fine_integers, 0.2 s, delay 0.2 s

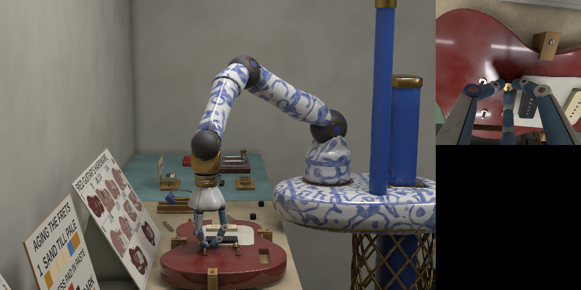R 428 378 68, 0 0 -100, -42 -91 -1, 15, tips 0 -15 147, 13 8 147, -14 8 148. Base. Camera 388 1869 600, 1 -98 -19, -100 -1 -1
42789,37818,6824,-30617,6793,-37,1459,0,-1508,14676,1292,777,14702,-1381,753,14762,0,0,0

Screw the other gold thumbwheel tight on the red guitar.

42772,37834,6688,-28047,14140,38,0,0,-232,13996,-309,-149,13636,421,-196,13615,-2,11,1
